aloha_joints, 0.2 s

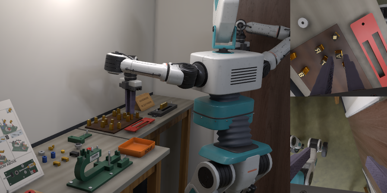R joints 10 115 20 125 -52 98 -140, 280 -340 241, 0 0 -100, 0 -100 0, 128. L joints 107 57 -109 109 -83 83 -34, 434 276 59, 0 0 -100, -99 -11 0, 23. Torso joints 332. Base. Camera -1238 1365 632, 79 -56 -24, -57 -82 2
[1.870, 1.002, -1.906, 1.909, -1.445, 1.440, -0.591, 0.18, 0.170, 2.007, 0.353, 2.185, -0.908, 1.713, -2.436, 1.00, 0.332, 0.000, 0.000, 0.000]

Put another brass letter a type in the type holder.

[1.844, 1.002, -1.914, 1.909, -1.468, 1.416, -0.590, 0.18, 0.169, 2.007, 0.353, 2.185, -0.908, 1.713, -2.436, 1.00, 0.332, 0.000, 0.000, 0.000]
